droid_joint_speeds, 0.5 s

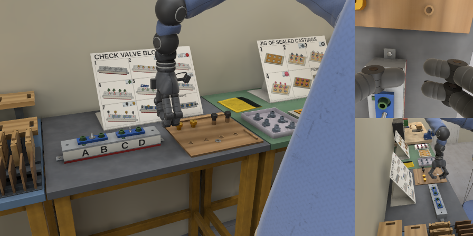R joints 116 28 -115 119 -69 13 22, 650 -79 93, 2 0 -100, -92 39 -1, 20, tips 0 -22 159, 15 20 160, -15 21 160. Torso joints 639. Camera -52 579 520, 65 -65 -39, -71 -70 0

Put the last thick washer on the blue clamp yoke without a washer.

[0.08, 0.38, -0.08, 0.38, -0.04, -0.10, -0.03, 0.87, 0.000, 0.000, 0.000, 0.000, 0.000, 0.000, 0.000, 0.000, 0.000, 0.002]
